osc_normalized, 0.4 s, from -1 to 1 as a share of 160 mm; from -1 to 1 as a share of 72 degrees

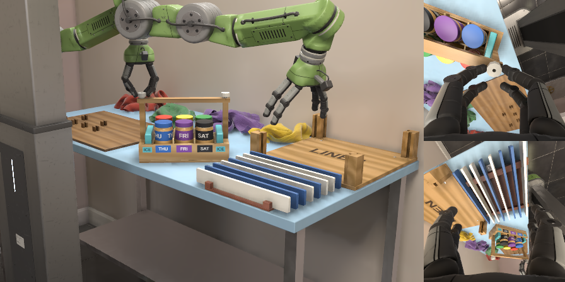R 290 -607 223, 11 33 -94, -95 31 0, 126, tips 18 -74 147, 18 74 147, -18 74 147, -18 -74 147. L 247 -38 208, 0 0 -100, -89 46 0, 24, tips 19 19 147, 18 -21 147, -18 -21 146, -18 19 147. Base. Camera -818 -1402 532, 69 67 -27, 70 -71 0

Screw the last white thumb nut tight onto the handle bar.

[0.000, 0.000, 0.000, 0.000, 0.000, 0.000, -1.00, 0.000, 0.000, 0.000, 0.000, 0.000, 0.000, 0.000, 0.000, 0.000, 0.000, 0.000, 0.000, 0.029, -0.020, 0.002, 0.001, 0.000, -0.232, 0.91, 0.000, -0.065, -0.025, 0.000, 0.094, -0.038, 0.000, 0.093, -0.032, 0.000, -0.091, -0.038, 0.000, 0.000, 0.000]
